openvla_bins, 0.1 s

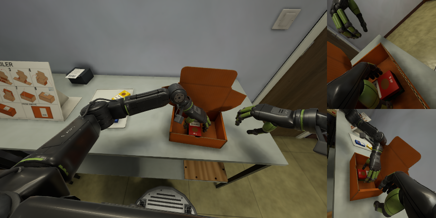R 308 68 445, -16 52 84, -67 -68 29, 32, tips 15 23 124, 21 71 126, 4 70 125, -12 71 121, -27 73 109. L 153 93 574, 1 66 75, -99 -11 12, 76, tips 15 -1 124, 21 -93 125, 4 -92 125, -12 -93 122, -28 -95 107. Base. Head 6 49. Camera 1350, 0 -66 -75

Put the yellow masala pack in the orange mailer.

128 128 128 128 128 128 86 128 128 128 128 128 128 128 128 128 128 128 128 128 128 128 128 125 124 128 128 128 203 128 128 128 128 128 128 128 128 128 128 128 128 128 128 128 128 128 128 128 128
